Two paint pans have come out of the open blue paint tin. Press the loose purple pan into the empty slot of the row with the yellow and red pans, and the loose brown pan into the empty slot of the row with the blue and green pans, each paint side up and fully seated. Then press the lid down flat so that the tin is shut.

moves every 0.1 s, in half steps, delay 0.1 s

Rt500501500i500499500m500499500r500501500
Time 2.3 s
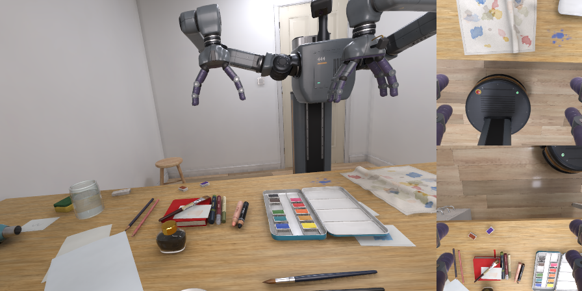C513 R501498439500600500600500496151t522413676i522587676m478587676r478413676e504438545 L619508423500600500400500504151t522588676i522412676m478412676r478588676e722443450

R499504498500498500500t500509500i500491500m500491500r500509500 L512502500
R495512496500496500500t500512500i500488500m500488500r500512500 L526506500
R494518494503494501500t500511500i500489500m500489500r500511500 L548514497
R494518494503492501500t500508499i500490499m500490499r500510499 L570520498
R490524492501492502500t500505500i500489500m500489500r500511500 L583522496
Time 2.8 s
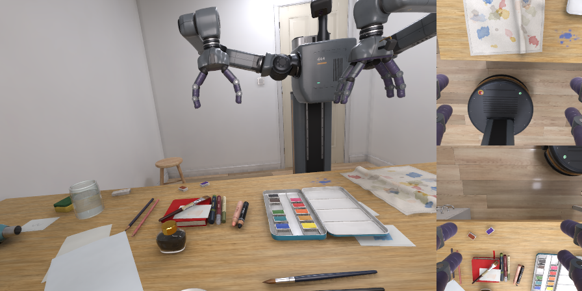C513 R500501438500600501600500500130t522425676i522575676m478575676r478425676e504440544 L627510422500600500400500504151t522588676i522412676m478412676r478588676e727444451

R486534490501488502500t500505500i500489500m500489500r500511500 L586522497
R484540486504486502500t500506500i500488500m500488500r500512500 L587524499
R481542486504486502500t500508500i500489500m500489500r500511500 L586526497
R481544486503486501500t500508500i500489500m500489500r500511500 L585524495e563510535
R483544485504484502500t500508500i500488500m500488500r500512500 L583522496e564508540
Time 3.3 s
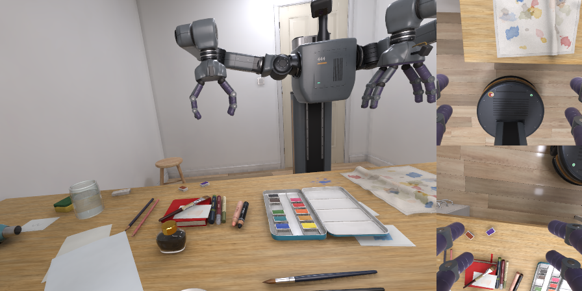C513 R495512435499600504599501513101t522436676i522556676m478556676r478444676e501447538 L653517421500600500400500504151t522588676i522412676m478412676r478588676e752449461

R481544486504484502500t500509500i500488500m500488500r500512500 L568516499
R481546486504484502500t500509500i500488500m500488500r500512500 L547512499
R480546484504484502500t500509500i500488500m500488500r500512500 L525508498
R480548484504484502500t500509500i500488500m500488500r500512500e506478472
R481546481501484502500t500511500i500488500m500488500r500512500e509466470
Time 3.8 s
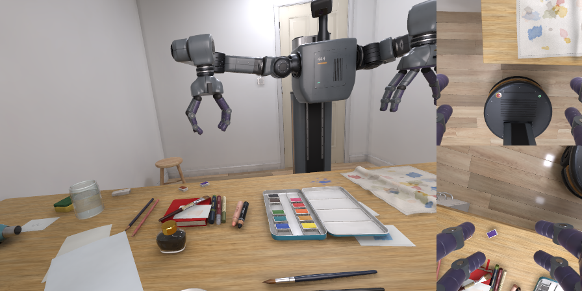C513 R489525431497600509596501529070t522450676i522539676m478539676r478461676e501449531 L664520421500600500400500504151t522588676i522412676m478412676r478588676e760451467

R482544483501484502500t500512500i500495500m500495500r500505500e508478469
R482544483501484502500t500512500i500494500m500494500r500506500e507490470
R480544484501484502500t500512500e506494465
R480544484502484503500t500502500i500494499m500494499r500506499e507494467
R480546484502484503500t500510497i500482495m500482495r500518495
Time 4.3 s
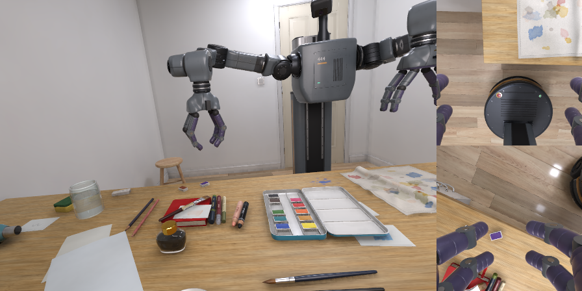C513 R485536427494599511591501542045t522466676i522530676m478530676r478470676e503445523 L664520421500600500400500504151t522588676i522412676m478412676r478588676e760451467

R482544483503484501500t500503499i500496499m500496499r500504499
R483540485503486501500t500511498i500489497m500489497r500511497
R484538486501486502500t500500502i500510503m500510503r500490503
R484538486501486502500
R486532490501488502500
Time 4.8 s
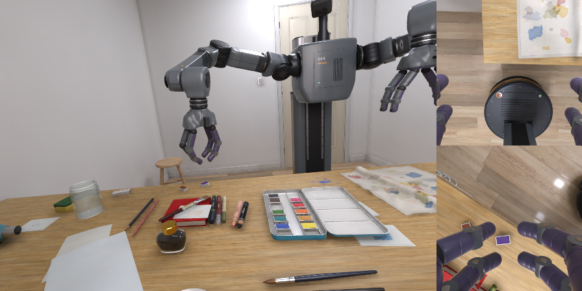C513 R480548423491599513584500555030t522473675i522523675m478523675r478477675e506445512 L664520421500600500400500504151t522588676i522412676m478412676r478588676e760451467

R490522492501492502500
R493516493498494501500t500499500i500501500m500501500r500499500
R494514494498494501500
R496510498
hold
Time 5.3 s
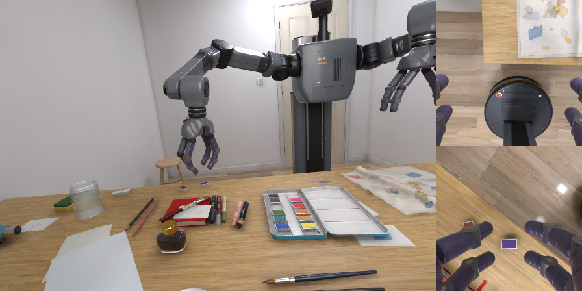C513 R477554421490599514580500561040t522470676i522529676m478529676r478471676e508446507 L664520421500600500400500504151t522588676i522412676m478412676r478588676e760451467

R500500500500500500500
hold
R500500500
R500508500
R498520501
R498532501
R498540501
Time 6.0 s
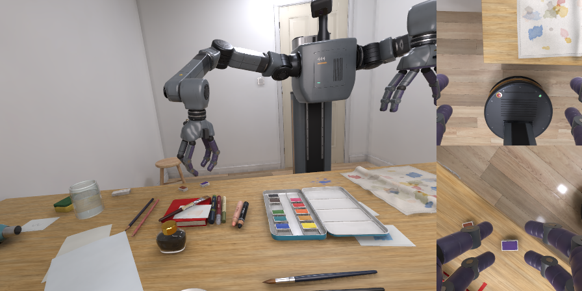C513 R477557421490598514580500561040t522470676i522529676m478529676r478471676e508448505 L664520421500600500400500504151t522588676i522412676m478412676r478588676e760451467

R500540500
R501532502
R501524502
R500520500
R500514500
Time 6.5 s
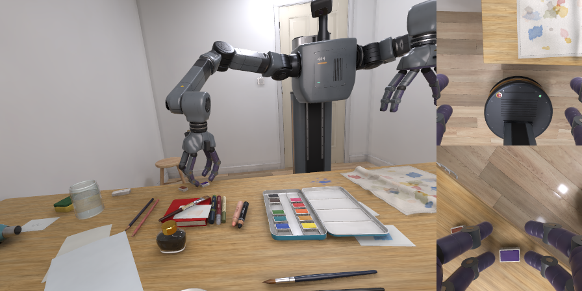C513 R477566421490598514580500561040t522470676i522529676m478529676r478471676e509450502 L664520421500600500400500504151t522588676i522412676m478412676r478588676e760451467

hold
hold
Rt500502500i500499500r500501500
R498504501t500510500i500490500m500491500r500509500
R498500501t500512500i500488500m500488500r500512500
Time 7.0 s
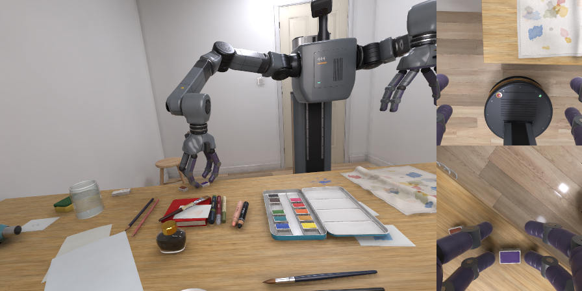C513 R477567421490599513580500561039t522471676i522529676m478529676r478471676e509451502 L664520421500600500400500504151t522588676i522412676m478412676r478588676e760451467

Rt500506500i500493500m500488500
Rt500505500i500494500m500499500r500505500
R501502502t500502499i500497498m500496498r500504498
Rt500503499i500496498m500495498r500505498
hold
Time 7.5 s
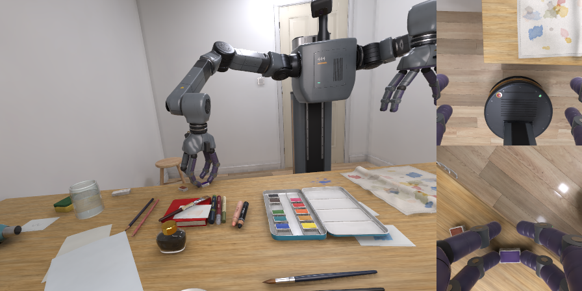C513 R477566421490599513580500561017t522482676i522518676m478523676r478478677e509451502 L664520421500600500400500504151t522588676i522412676m478412676r478588676e760451467

hold
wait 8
R500496500
R500492500
R500482500
R500474500
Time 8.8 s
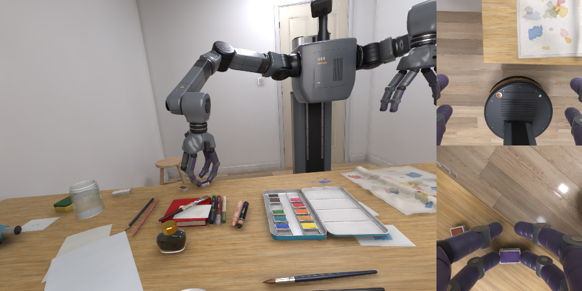C513 R477566421490599514580500561013t522483675i522516674m478523676r478478676e509450502 L664520421500600500400500504151t522588676i522412676m478412676r478588676e760451467

R500472500
R500476500
R500484500e497500507
Re498504504
hold
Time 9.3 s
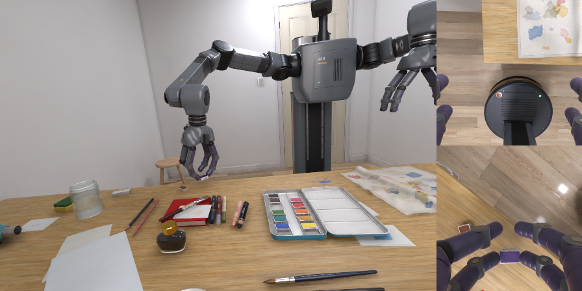C513 R477560421490599514580500561013t522483675i522516674m478523676r478478676e508448505 L664520421500600500400500504151t522588676i522412676m478412676r478588676e760451467

hold
R518494491502504499500
R537486481501512497500
R560478468501518494500
R578474459503524493500
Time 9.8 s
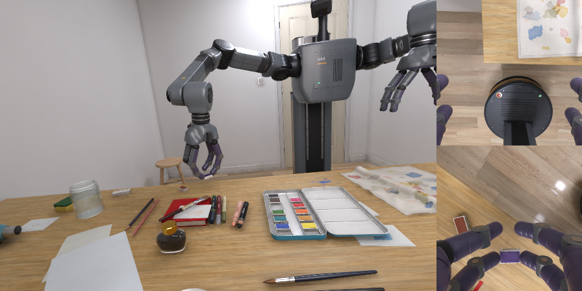C513 R482558418492599515583499556013t522483675i522516674m478523676r478478676e509448503 L664520421500600500400500504151t522588676i522412676m478412676r478588676e760451467

R588472453503528493500
R593476452502530492500
R595482451501530490500
R595488451502530489500e525506458
R595496451503530491500
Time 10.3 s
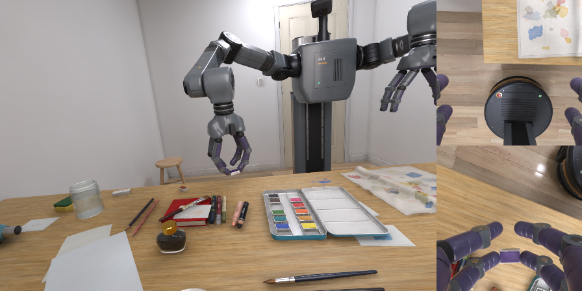C513 R508552405503598517595491531013t522483675i522516674m478523676r478478676e516444492 L664520421500600500400500504151t522588676i522412676m478412676r478588676e760451467

R596504450502530492500
R595508448502530492500
R593512449501530490500
R590518452499528491500e545500455
R582520457500526493500e557486452
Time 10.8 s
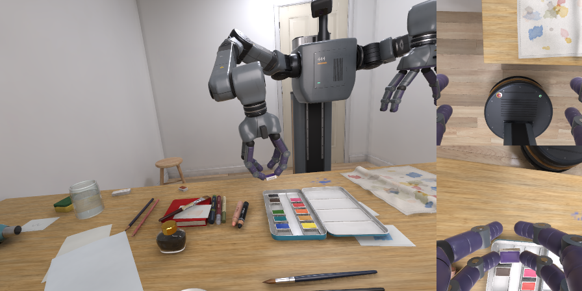C513 R534554391516597517598483502013t522483675i522516674m478523676r478478676e525447479 L664520421500600500400500504151t522588676i522412676m478412676r478588676e760451467

R562516467500520496500e551484460
R538510478500514496500e536490475
R515504490e519494488
hold
R498500501497500499500
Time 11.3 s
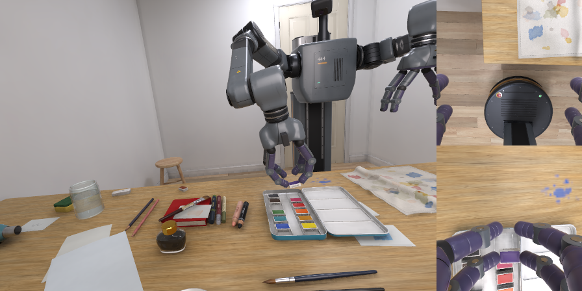C513 R547557385522596516597479489013t522483675i522516674m478523676r478478676e537445469 L664520421500600500400500504151t522588676i522412676m478412676r478588676e760451467

hold
hold
R499510503
R498520504e509498496
R498516504
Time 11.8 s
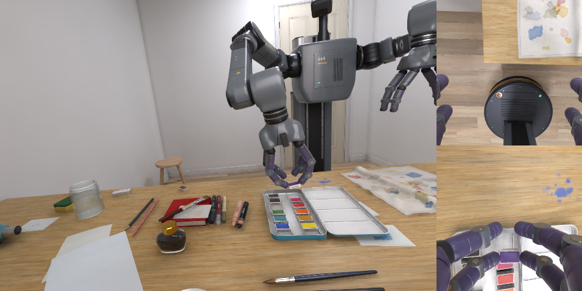C513 R547559385522596515597479489013t522483675i522516674m478523676r478478676e537445470 L664520421500600500400500504151t522588676i522412676m478412676r478588676e760451467

hold
hold
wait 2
L500498500
R502498499e499500503 Le501502502
Re498502504 Le498506501
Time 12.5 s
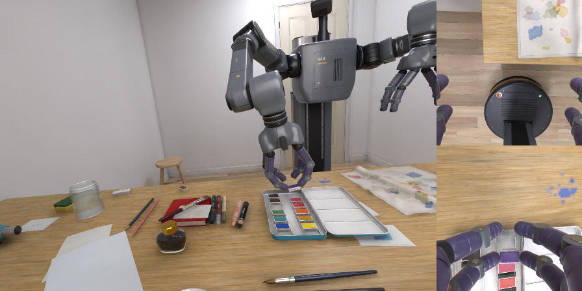C513 R546560385522596515597479489013t522483675i522516674m478523676r478478676e538444469 L664520421500600500400500504151t522588676i522412676m478412676r478588676e760451467

Re499506506 Le499510503
Re500508507 Le498514501
Re500508507 Le500518500
Re500508507 Le499514503
R499498503e498512508 Le499516503
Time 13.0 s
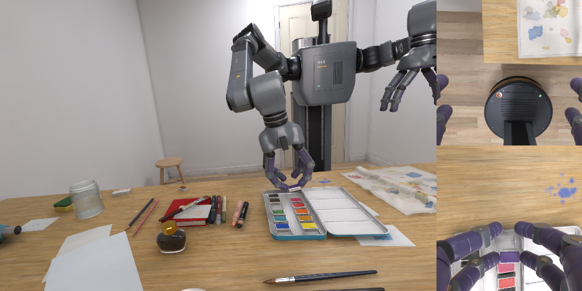C513 R547560385522596515597479489013t522483675i522516674m478523676r478478676e538446470 L664520421500600500400500504151t522588676i522412676m478412676r478588676e760454467

Re498514508 Le498520501
Re500514507 L500498500e498522501
R500500500e500518507 Le497524502
Re501518509 Le497524502
R500498500500500500500e501520509 Le497524502
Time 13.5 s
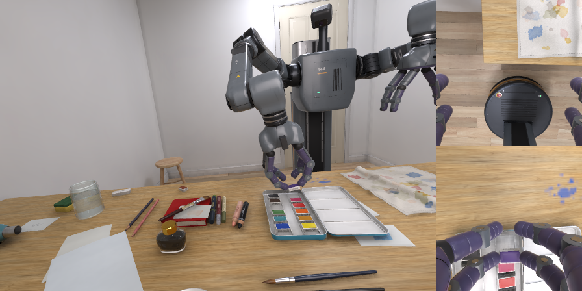C513 R547560385522596515597479489013t522483675i522516674m478523676r478478676e537451472 L664520421500600500400500504151t522588676i522412676m478412676r478588676e759461468

R500498500e499522510 Le497526502
Re501524509 Le496528500
Re501524509 Le496528500
Re503524508 Le496528500
Re503524508 Le494528502
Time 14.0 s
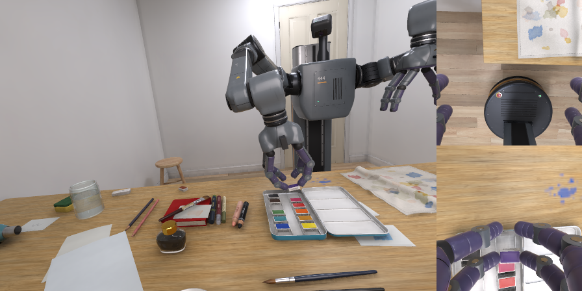C513 R546560385522596514597479489013t522483675i522516674m478523676r478478676e537456475 L664520421500600500400500504151t522588676i522412676m478412676r478588676e758467468

Re503526508 Le494528502
Re503528508 Le493528500
Re503528508 Le493528500
Re503528508 Le493528500
Re500530507 Le493528500
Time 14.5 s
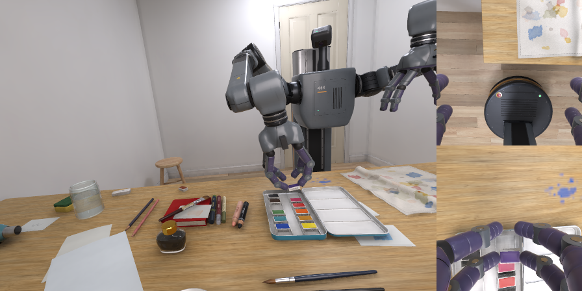C513 R546560385522596514597479489013t522483675i522516674m478523676r478478676e538463477 L664520421500600500400500504151t522588676i522412676m478412676r478588676e757475468

Re500530507 Le493526500
Re502530506 Le491524501
Re502530506 Le491526501
R500500500e502530506 Le491526501
Re503530505 Le491526501
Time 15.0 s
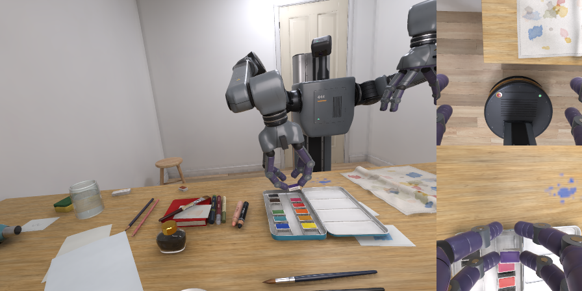C513 R546559385522596514597479489013t522483675i522516674m478523676r478478676e538471480 L664520421500600500400500504151t522588676i522412676m478412676r478588676e755482469

Re502528503 Le491524501
Re500524504 L500502500e493518500
Re501520502 Le494514502
Re501518502 Le496512500
Re501514502 Le496512500
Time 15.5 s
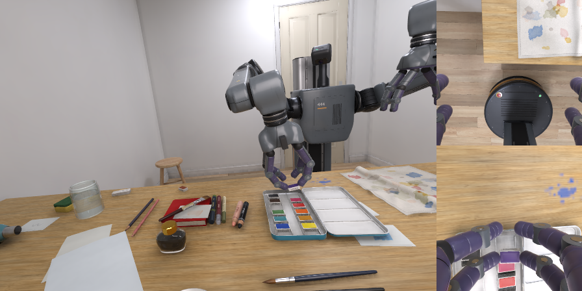C513 R546559385522596514597479489013t522483675i522516674m478523676r478478676e538478481 L664520421500600500400500504151t522588676i522412676m478412676r478588676e753488469

hold
R501502502e500508500 Le497506499
hold
hold
hold
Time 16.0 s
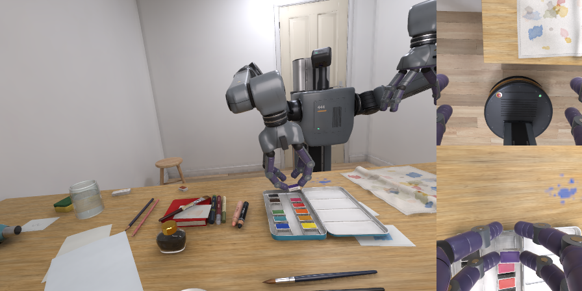C513 R547560385522596515597479489013t522483675i522516674m478523676r478478676e538480481 L664520421500600500400500504151t522588676i522412676m478412676r478588676e752490469

hold
R499512498e492512498
R498524497e485524495
R496528498e485524495
R499520498e486518497
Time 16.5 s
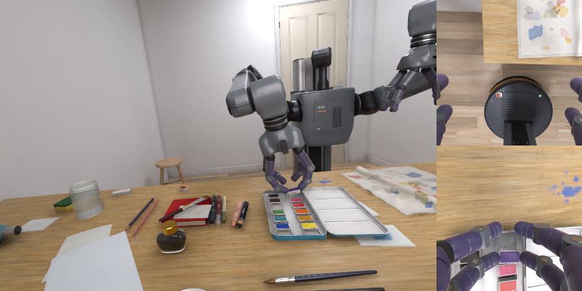C513 R546564385522596515597479489013t522483675i522516674m478523676r478478676e536484481 L664520421500600500400500504151t522588676i522412676m478412676r478588676e752490469

R498510501e490510499
R497504502e490510499
R496502500
hold
hold
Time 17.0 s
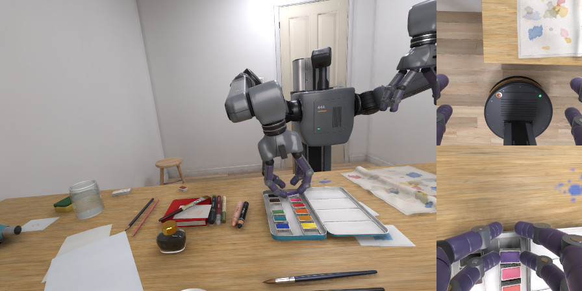C513 R545565385522596515597479489013t522483675i522516674m478523676r478478676e534486481 L664520421500600500400500504151t522588676i522412676m478412676r478588676e752490469

hold
Rt500499499i500501500m500496498r500504498
Rt500496500i500504501m500499499r500501499
Rt500492501i500508502m500501500r500497500
Rt500492501i500509501m500502500r500496500
Rm500502500
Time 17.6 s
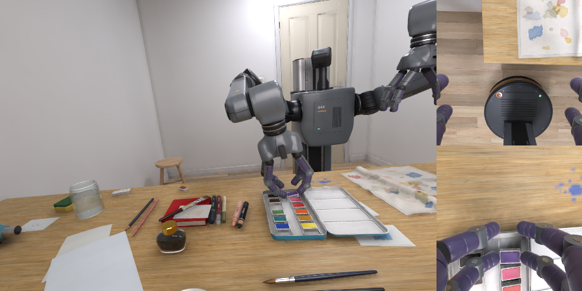C513 R545565385522596515597479489023t522478676i522521676m478524676r478477676e534486481 L664520421500600500400500504151t522588676i522412676m478412676r478588676e752490469

Rr500497500
R503498501502502506500
R508492502503502519500r500497501e513490494
R510488501503500527500e516490492
R506490498504498528500r500500501e521490491
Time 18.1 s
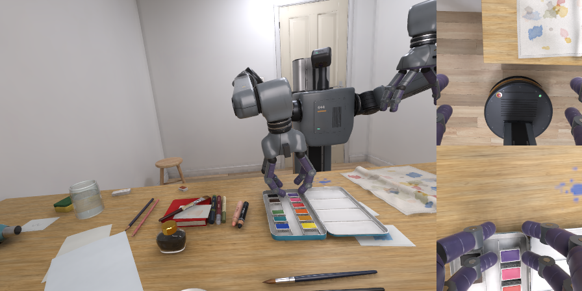C513 R546564385513598516599488488032t522474676i522526676m478526676r478474676e535485480 L664520421500600500400500504151t522588676i522412676m478412676r478588676e752490469

R500494500504500528500r500501500e521490489
R496496500504500528500e518494491
R489496502502500522500e507504493
R482498502e494510499
R481502503e487512501
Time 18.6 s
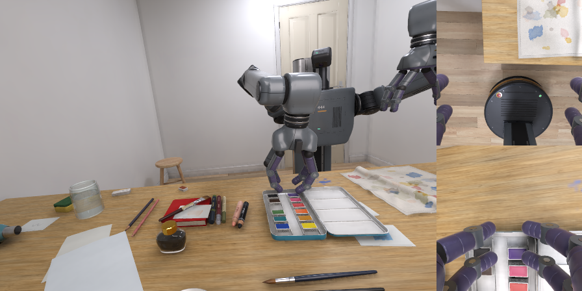C513 R544563385491598518599512488032t522474676i522526676m478526676r478474676e539484478 L664520421500600500400500504151t522588676i522412676m478412676r478588676e752490469

R487506501e487512501
R496506500e493508500
Re497504499
R500498500
R500488500
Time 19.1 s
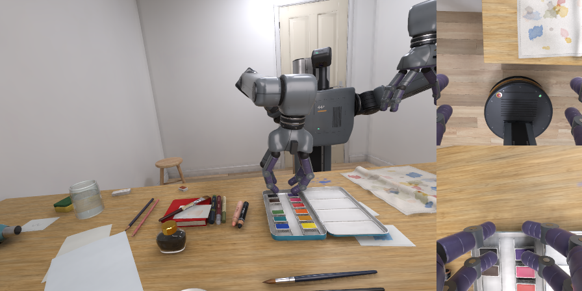C513 R542563385491598518599512488032t522474676i522526676m478525675r478474676e537486478 L664520421500600500400500504151t522588676i522412676m478412676r478588676e752490469

R507478500500500496500
R521472499499500487500
R525476498499500484500
R518484498499500487500
R512490500499500491500
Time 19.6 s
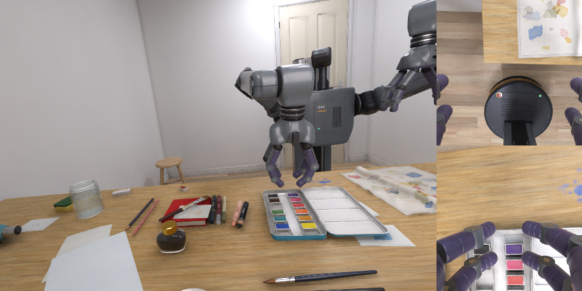C513 R546558385499598518599503488032t522474676i522526676m478525676r478474676e537486479 L664520421500600500400500504151t522588676i522412676m478412676r478588676e752490469

hold
hold
hold
R486498504499490498500t500497500i500503500m500503500r500497499
R472494508499478498500
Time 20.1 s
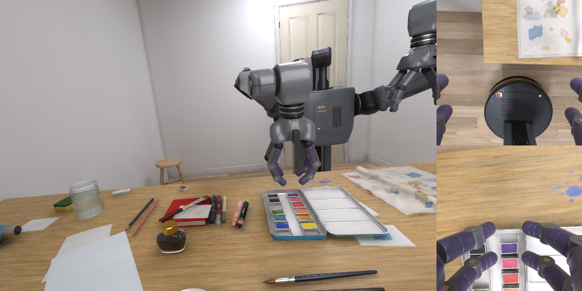C513 R547557385502598517599500490032t522474676i522526676m478526676r478474676e536486479 L664520421500600500400500504151t522588676i522412676m478412676r478588676e752490469

R461490513497470499500r500497500
R455488515497466499500
R453488516499464498500
R451488517499464498500
R453490516497466499500e476504522
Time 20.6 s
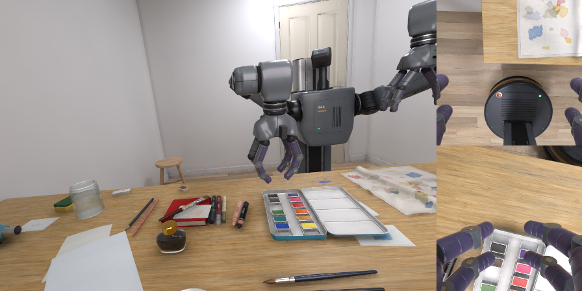C513 R535554389499599515598498520038t522471676i522529676m478528676r478471676e531485484 L664520421500600500400500504151t522588676i522412676m478412676r478588676e752490469

R452488514497466499500e476506522
R452488514498464501500
R452490514498464501500
R454490513497464499500
R454490513499464498500
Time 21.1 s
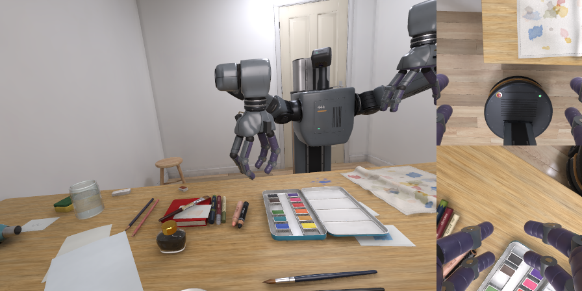C513 R522551393495599511585499552038t522471676i522529676m478528676r478471676e525486491 L664520421500600500400500504151t522588676i522412676m478412676r478588676e752490469

R453492511500464500500
R454494510498464501500
R455496512498466501500
R454496513498466501500
R453496511498464501500
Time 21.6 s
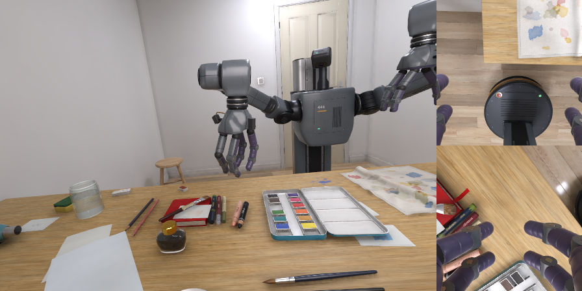C513 R509550396492599508563499578038t522471676i522529676m478528676r478471676e521487496 L664520421500600500400500504151t522588676i522412676m478412676r478588676e752490469

R454498510498464501500
R457500511500464500500
R457500511500464500500e484516515
R456500509498466501500
R454502510498466501500
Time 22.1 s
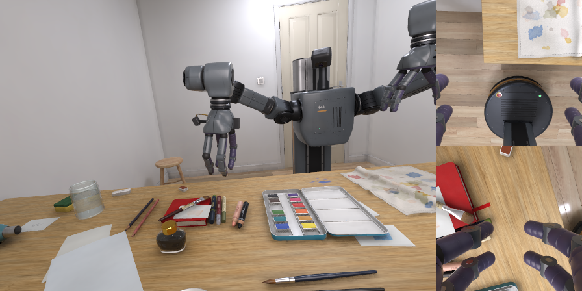C513 R496550398490599504532500595038t522471676i522529676m478528676r478471676e516490501 L664520421500600500400500504151t522588676i522412676m478412676r478588676e752490469

R457504511499464503500
R459506510499464503500
R459506510499464503500
R459508510498464501500
R459508510498464501500
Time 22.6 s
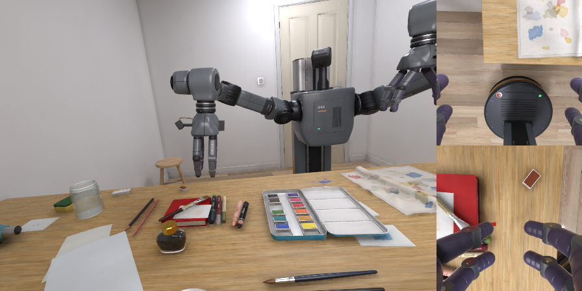C513 R484551401488599499498501600038t522471676i522529676m478528676r478471676e513493505 L664520421500600500400500504151t522588676i522412676m478412676r478588676e752490469

R459510510499466503500
R459510510499466503500
R460512512499464503500
R462512510499464503500
R462512510499466503500
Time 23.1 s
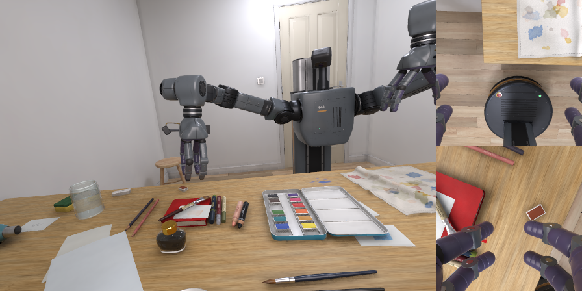C513 R473554404488599494464501593038t522471676i522529676m478528676r478471676e510496509 L664520421500600500400500504151t522588676i522412676m478412676r478588676e752490469

R462514510498466504500
R462514510498464504500
R463514512499464503500
R464512511499466503500
R470510509499472503500e491518508
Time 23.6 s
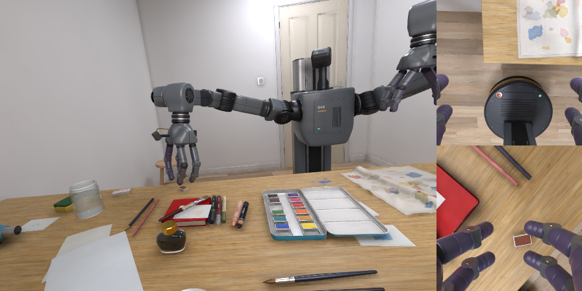C513 R462558407488599489435501576038t522471676i522529676m478528676r478471676e507500513 L664520421500600500400500504151t522588676i522412676m478412676r478588676e752490469

R477506508499478503500
R486504504501488502500
hold
hold
hold
